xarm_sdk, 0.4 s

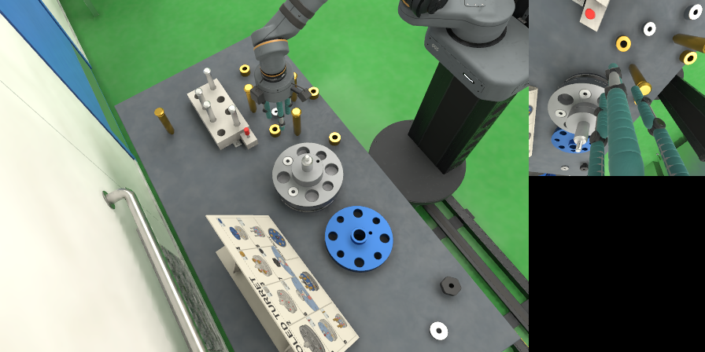R 612 -123 161, 0 0 -100, -32 -95 0, 50. Base. Camera 876 463 1122, -12 -42 -90, -86 49 -11
arm.set_servo_cartesian([612.2, -123.2, 161.5, -179.9, -0.2, -18.6])
arm.set_gripper_position(333)
base.move(0.0, 0.0, 0.0)

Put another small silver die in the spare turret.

arm.set_servo_cartesian([584.2, -198.0, 137.5, -180.1, 0.0, -7.3])
